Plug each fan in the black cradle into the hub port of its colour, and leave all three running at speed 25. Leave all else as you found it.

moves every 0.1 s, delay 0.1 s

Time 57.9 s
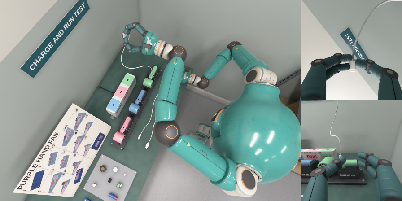C570 R532719389407500538538498593027t500477645i512522646m488521646e640700415 L471637372409504541485590459008t500516629i512493630m488489631e514647275

R515501522498497500500e522468508 L480537503526497477500
R508500512 L482536503526496477500
R502501504500500500500 L483538502527495477500
L486538501528494479500
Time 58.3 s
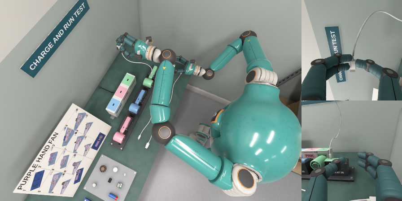C570 R536720395406500535535500594027t500477645i512522646m488521646e645692418 L464652373410518541517598494008t500516629i512493630m488489631e513661277

L488538500528493480500e499529500
R500500500500500500500 L492539500528493480500e500529499
L495538499529492481500e501531499
L496539498529490482500
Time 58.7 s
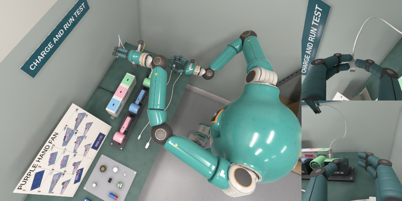C570 R536719395406500535535500594027t500477645i512522646m488521646e645692417 L459669373413528541544582537008t500516629i512493630m488489631e513674277

L498540498529490482500
L500543497530491484500
L503547496531491488500e507545491
L508553494532493496500e511553485
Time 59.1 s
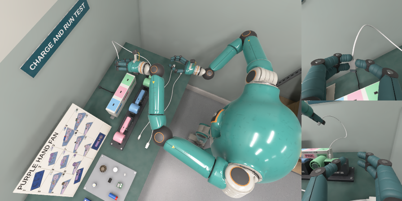C570 R536720395406500535535500594027t500477645i512522646m488521646e645692417 L459688372415530542552544574008t500516629i512493630m488489631e515692275

L512555492531494503500e517559483
L513548493525496506500e524555488
L511534495518498506500e527544494
L506518497510499504500e521527498
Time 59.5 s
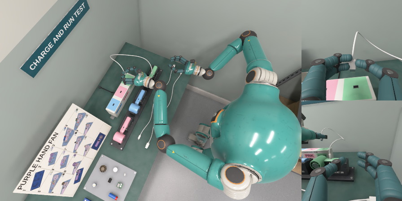C570 R536719395406500535535500594027t500477645i512522646m488521646e645692418 L464710369411507545545509589008t500516629i512493630m488489631e525715269

L503509499504499502500e512514500
L501502500e507507501
L500501499e506505501
Le505504501
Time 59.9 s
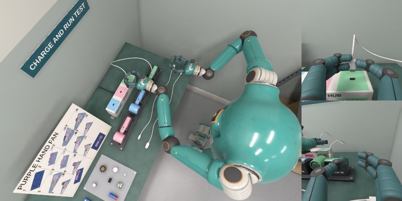C570 R536720395406500535535500594027t500477645i512522646m488521646e645692417 L465713369410504544544506589008t500516629i512493630m488489631e529719270

hold
hold
hold
hold
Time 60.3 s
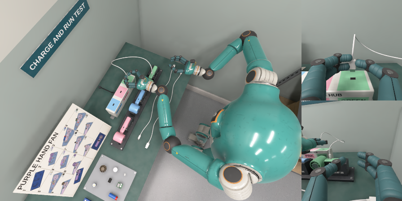C570 R536720395406500535535500594027t500477645i512522646m488521646e645692417 L465713369410504544544507589008t500516629i512493630m488489631e530720270

hold
hold
hold
L499509501500499500500e510507504
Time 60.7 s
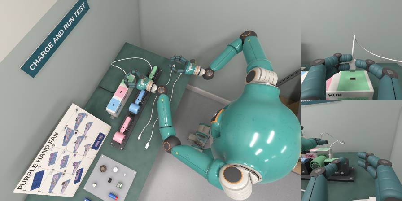C570 R536720395406500535535500594027t500477645i512522646m488521646e645692417 L465713369410504544544507589008t500516629i512493630m488489631e530720270

L499517501e516511506
L500514501499499500500e513509505
L500506500e508505503
L500503500e507504502
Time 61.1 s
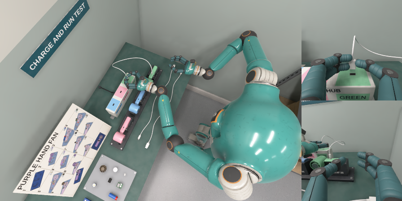C570 R536720395406500535535500594027t500477645i512522646m488521646e645692418 L465718369410505543543507590008t500516629i512493630m488489631e535724272

Le506503502
hold
hold
L500500500
